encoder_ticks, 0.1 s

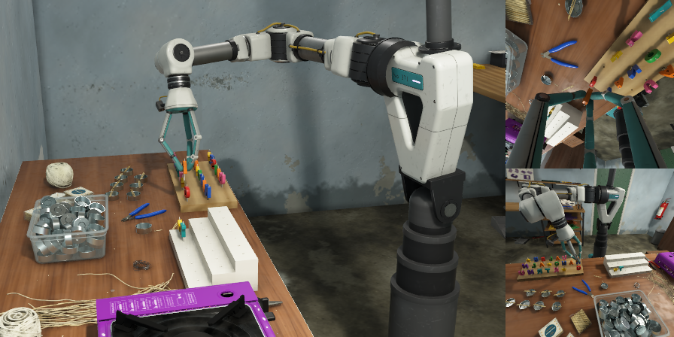R joints 103 84 -100 95 -70 81 9, 485 -391 114, 3 34 -94, -100 1 -2, 4, tips 0 -15 199, 4 3 199, -4 2 199. Torso joints 254. Base. Camera 894 1190 647, -33 -89 -31, -94 35 0
3225,3000,910,3125,1247,2970,2152,4,0,-15,199,4,3,199,-4,2,199,254,0,0,2048

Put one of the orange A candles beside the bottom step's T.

3246,2906,887,3077,1272,3033,1969,5,0,-4,195,-8,-5,193,10,-6,193,254,0,0,2048
